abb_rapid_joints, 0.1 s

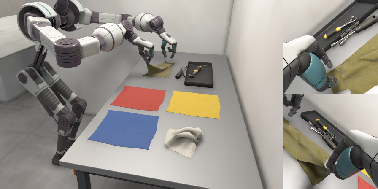R joints 108 42 -81 119 42 -77 68, 728 -39 966, 13 3 -99, 97 18 13, 0, tips 12 56 149, 27 61 153, 9 56 79. L joints 102 52 -71 101 58 -66 40, 827 229 932, -1 -1 -100, -98 18 1, 15, tips 21 -33 153, 23 -83 155, 8 -55 93. Torso joints 403. Base. Camera 1040 -1446 1435, -22 87 -44, 97 24 0
T_ROB_R: MoveAbsJ [108.2,42.1,-80.5,119.3,42.5,-77.3,68.4], vmax, fine, tool0;
T_ROB_R: g_MoveTo 0.0;
T_ROB_R: Set_thumb [12.1,56.3,149.4];
T_ROB_R: Set_index [26.5,61.3,152.9];
T_ROB_R: Set_middle [8.9,55.8,78.6];
T_ROB_L: MoveAbsJ [101.6,51.8,-71.3,100.5,57.6,-66.5,39.6], vmax, fine, tool0;
T_ROB_L: g_MoveTo 14.9;
T_ROB_L: Set_thumb [21.1,-33.5,153.2];
T_ROB_L: Set_index [22.9,-82.6,155.1];
T_ROB_L: Set_middle [8.1,-54.9,92.6];
Set_torso [402.8];
Set_base [0.0,0.0,0.0];

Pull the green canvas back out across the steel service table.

T_ROB_R: Set_thumb [24.6,80.9,138.5];
T_ROB_R: Set_index [31.0,34.6,138.2];
T_ROB_R: Set_middle [8.8,55.7,79.1];
T_ROB_L: MoveAbsJ [102.4,52.9,-70.4,102.5,58.3,-68.0,39.9], vmax, fine, tool0;
T_ROB_L: g_MoveTo 17.4;
T_ROB_L: Set_thumb [21.1,-31.3,153.2];
T_ROB_L: Set_index [22.4,-84.6,155.1];
T_ROB_L: Set_middle [8.0,-54.8,92.6];
